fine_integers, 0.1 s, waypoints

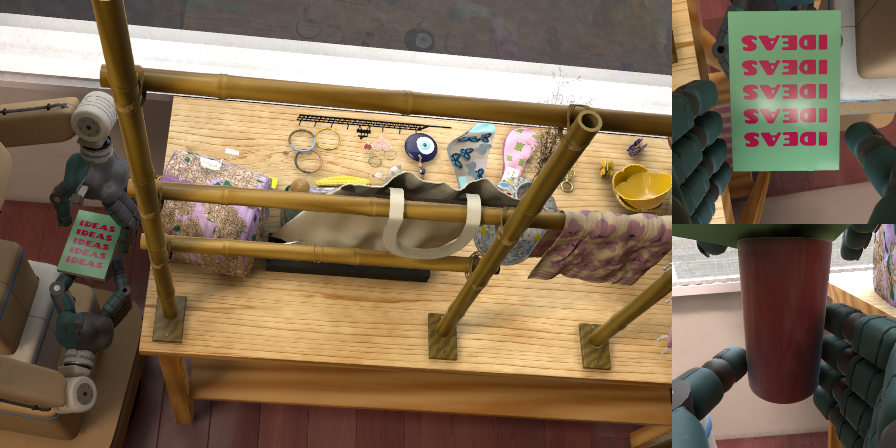R 219 106 724, -8 100 2, 99 9 -8, 60, tips 0 -44 180, 43 42 183, 14 42 183, -14 42 183, -43 42 183. L 223 167 843, 0 -40 -92, -100 4 -1, 111, tips 0 70 180, 43 -67 184, 14 -67 184, -14 -67 184, -43 -67 184. Camera 646 -526 2448, 3 44 -90, 98 15 11
21937,10554,72436,-11719,-11730,-10936,6048,0,-4441,17975,4273,4186,18344,1424,4189,18344,-1424,4191,18345,-4273,4180,18343,22349,16744,84267,19607,-20364,4164,11085,0,7011,18013,4273,-6654,18357,1424,-6654,18357,-1424,-6654,18357,-4273,-6654,18357

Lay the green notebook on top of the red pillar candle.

21932,10569,72508,-11707,-11723,-10942,4521,0,-2133,17474,4273,3018,18146,1424,3019,18146,-1424,3021,18147,-4273,3026,18150,22341,16919,85206,19609,-20363,4161,11255,0,7096,17998,4273,-6699,18350,1424,-6675,18358,-1424,-6699,18350,-4273,-6698,18350
